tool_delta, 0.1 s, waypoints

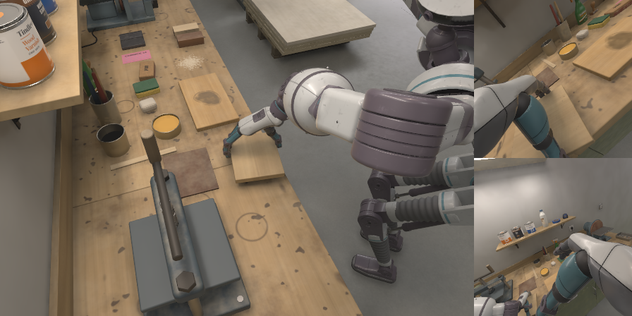R 270 260 1042, -36 67 -65, -90 -8 42, 119, tips 21 -14 152, 30 130 154, 6 130 155. L 27 790 729, -2 100 -2, 99 2 14, 119, tips 23 26 145, 30 -139 148, 6 -139 150. Camera 1708, -2 75 66, 100 3 0

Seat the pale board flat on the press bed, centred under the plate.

R500498499500500500500 L496500474500503498500t499470507i499526507m500513502
